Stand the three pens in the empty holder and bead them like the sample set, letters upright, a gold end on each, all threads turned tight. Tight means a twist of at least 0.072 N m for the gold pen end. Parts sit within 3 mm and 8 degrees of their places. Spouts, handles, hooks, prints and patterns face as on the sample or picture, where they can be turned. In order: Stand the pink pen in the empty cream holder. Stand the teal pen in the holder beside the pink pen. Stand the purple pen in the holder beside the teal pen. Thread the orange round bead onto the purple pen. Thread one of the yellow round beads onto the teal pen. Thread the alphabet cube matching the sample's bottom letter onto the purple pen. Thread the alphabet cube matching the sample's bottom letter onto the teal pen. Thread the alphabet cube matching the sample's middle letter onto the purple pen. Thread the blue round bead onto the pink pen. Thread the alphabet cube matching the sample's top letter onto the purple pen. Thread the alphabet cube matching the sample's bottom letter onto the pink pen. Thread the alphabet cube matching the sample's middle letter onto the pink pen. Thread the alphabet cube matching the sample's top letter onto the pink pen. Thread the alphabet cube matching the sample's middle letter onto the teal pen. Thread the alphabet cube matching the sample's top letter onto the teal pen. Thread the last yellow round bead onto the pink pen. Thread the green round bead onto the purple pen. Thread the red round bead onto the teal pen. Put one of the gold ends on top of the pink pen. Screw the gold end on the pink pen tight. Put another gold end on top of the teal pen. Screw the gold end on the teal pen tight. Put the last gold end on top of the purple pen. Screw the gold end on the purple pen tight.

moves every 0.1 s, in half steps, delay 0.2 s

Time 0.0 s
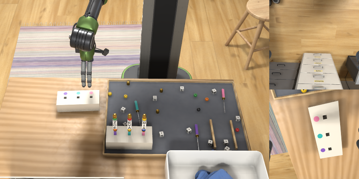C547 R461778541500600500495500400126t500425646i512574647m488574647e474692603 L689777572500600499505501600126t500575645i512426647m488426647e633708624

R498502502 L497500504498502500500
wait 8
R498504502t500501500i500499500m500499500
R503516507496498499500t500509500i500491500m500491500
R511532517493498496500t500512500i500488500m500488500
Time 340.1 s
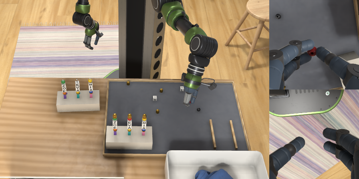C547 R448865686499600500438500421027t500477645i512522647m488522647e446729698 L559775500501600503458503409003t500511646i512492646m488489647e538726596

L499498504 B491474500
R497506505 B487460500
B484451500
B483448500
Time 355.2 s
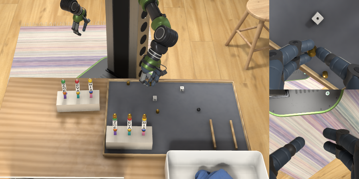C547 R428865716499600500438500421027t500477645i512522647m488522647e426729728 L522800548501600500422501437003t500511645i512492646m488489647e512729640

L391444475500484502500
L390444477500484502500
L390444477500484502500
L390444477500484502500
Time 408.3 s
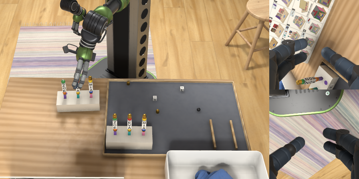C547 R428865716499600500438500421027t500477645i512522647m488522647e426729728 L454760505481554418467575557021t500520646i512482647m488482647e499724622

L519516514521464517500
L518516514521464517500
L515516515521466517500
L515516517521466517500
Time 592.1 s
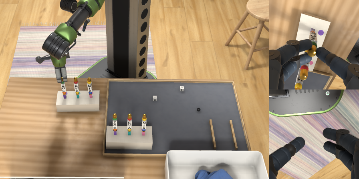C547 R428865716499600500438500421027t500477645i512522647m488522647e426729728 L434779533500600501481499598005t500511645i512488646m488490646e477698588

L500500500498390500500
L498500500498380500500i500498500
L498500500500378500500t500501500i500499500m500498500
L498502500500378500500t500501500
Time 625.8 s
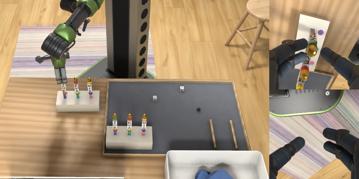C547 R428865716499600500438500421027t500477645i512522647m488522647e426729729 L434779533501600501481499598019t500518645i512482647m488481647e476697588

L500502500498390500500
L498500502498386502500
L499500504492410507500
L501502504484440509500
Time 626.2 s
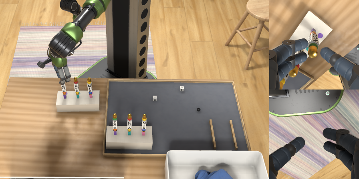C547 R428865716499600500438500421027t500477645i512522647m488522647e426729729 L434779532501600500436501577019t500518645i512482647m488482647e481705593

L501502504475462511500
L501502504473470511500
L501504506473472511500
L501504504473474511500
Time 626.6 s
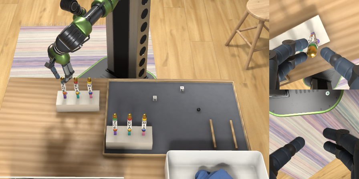C547 R428865716499600500438500421027t500477645i512522647m488522647e426729729 L433779532497599490412502547019t500518645i512482647m488482647e488715606

L501504504473474511500
L501502504471472510500
L501504504471472510500
L501504504474474509500
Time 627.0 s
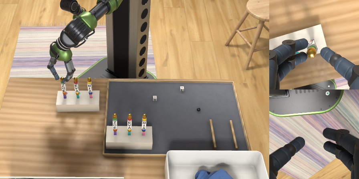C547 R428865716499600500438500421027t500477645i512522647m488522647e426729728 L433779532493596473405502531019t500518645i512482647m488482647e493722618

L501502504482482507500
hold
hold
hold
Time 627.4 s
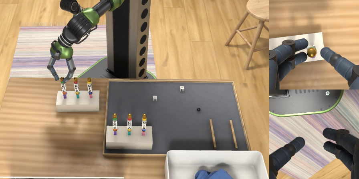C547 R428865716499600500438500421027t500477645i512522647m488522647e426729728 L433779533494591459401500516019t500518645i512482647m488482647e497726628

hold
hold
hold
L504502503500500502500t500496500i500505500m500504500
Lt500495500i500506500m500505500
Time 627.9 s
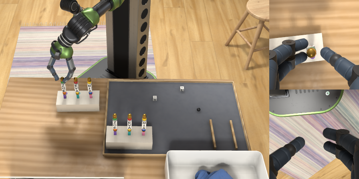C547 R428865716499600500438500421027t500477645i512522647m488522647e426729728 L433779533494591458401500516019t500518645i512482647m488482647e497726628

Lt500495500i500506500m500505500
Lt500495500i500506500m500505500
Lt500495500i500506500m500505500
Lt500500499i500506500m500501500
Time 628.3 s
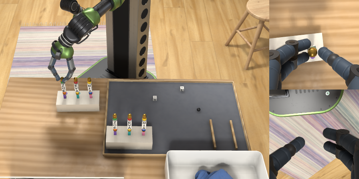C547 R428865716499600500438500421027t500477645i512522647m488522647e426729728 L434780533493591458401500516010t500514645i512487647m488486647e497726629

Lt500496498i500504498m500504498
Lt500488495i500508496m500510496
Lt500481491i500512493m500515493
Lt500480490i500513493m500516493
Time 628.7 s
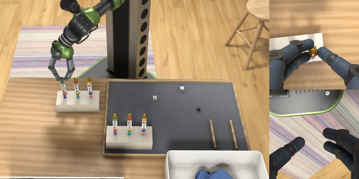C547 R428865716499600500438500421027t500477645i512522647m488522647e426729728 L434780533493591458401500516007t500513645i512492648m488488647e497726629

Li500513494m500517493
L500500502i500511495m500517492
Lm500518492
Li500509496
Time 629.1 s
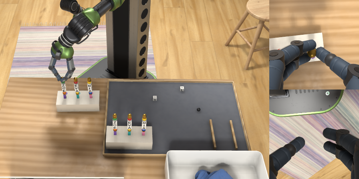C547 R428865716499600500438500421027t500477645i512522647m488522647e426729728 L434780533493591458401500516001t500510644i512495645m488488647e497726629

L502500502500502500500
L502500500500516500500
L502500500500530500500
L502500498500538502500
L502500498500542502500
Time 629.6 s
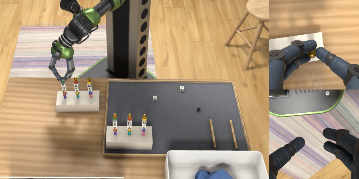C547 R428865716499600500438500421027t500477645i512522647m488522647e426729728 L434780533491591459402500521001t500510644i512495645m488488647e497726628

L502500498500542502500
L504500501500542500500
L504500501500542500500
L504500501500542500500
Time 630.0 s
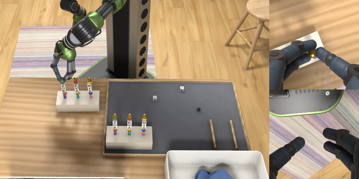C547 R428865716499600500438500421027t500477645i512522647m488522647e426729728 L434780533480591463411500546001t500510644i512495645m488489646e497725624

L502500500500542500500
L502500500500542502500
L502500500500542502500
L504500501500542500500
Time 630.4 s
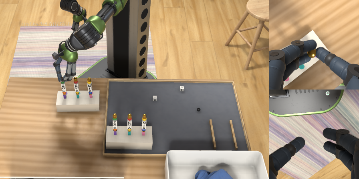C547 R428865716499600500438500421027t500477645i512522647m488522647e426729728 L434780533472591469426500567001t500510644i512495645m488489646e496723618

L502500500500542500500
L504500501500542500500
L504500501500542500500
L502500498500542500500
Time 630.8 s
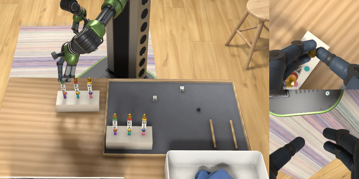C547 R428865716499600500438500421027t500477645i512522647m488522647e426729728 L434779533464591477446500584001t500510644i512495645m488489646e494720611

L502500500500542500500
L502500500500542500500i500508496
L502500500500542500500
L502500498500542500500
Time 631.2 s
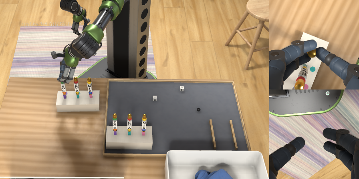C547 R428865716499600500438500421027t500477645i512522647m488522647e426729728 L434779533460591487470500596001t500510644i512495645m488489646e492715604

L502500498502544500500i500505498m500519491
L502500498502540500500
L502500500500528500500m500517492
hold
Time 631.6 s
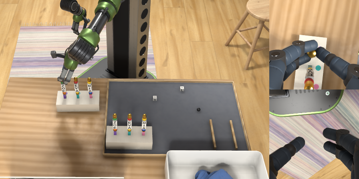C547 R428865716499600500438500421027t500477645i512522647m488522647e426729728 L435780532458591499497500600000t500510644i512497645m488489646e489709595

hold
hold
L502500502502504500500t500486493i500504498m500514494
L502500500502508500500t500495498i500501499m500505498
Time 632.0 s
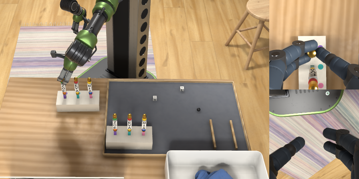C547 R428865716499600500438500421027t500477645i512522647m488522647e426729728 L435779532458591502506500600000t500510644i512496645m488489646e487705591

L502502500502510500500t500501500i500499500m500499500
L502500500500510502500t500502500i500498500m500498500
L502502502500508502500t500503500i500497500m500497500
Lt500504500i500495500m500496500
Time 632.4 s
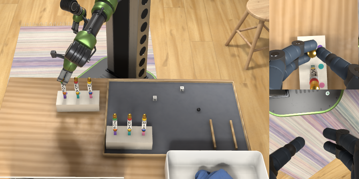C547 R428865716499600500438500421027t500477645i512522647m488522647e426729728 L435779532458591505510500599003t500512645i512496645m488487646e486703589

L500500502500502500500t500506500i500487501m500494500
L500500502i500486501m500494500
Li500491501m500498500
Lt500501501
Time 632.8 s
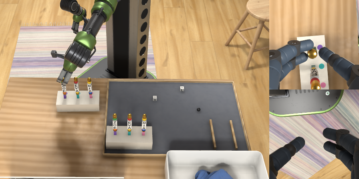C547 R428865716499600500438500421027t500477645i512522647m488522647e426729728 L435780532458590506513500599014t500517645i512488645m488482646e486702588

Li500500501m500502501
Lt500498500i500501500m500501500
L502500502500498500500t500499500i500501500m500501500
L500500502500484500500t500501500m500501500
L499502504500470500500t500501500
L499502504500460500500
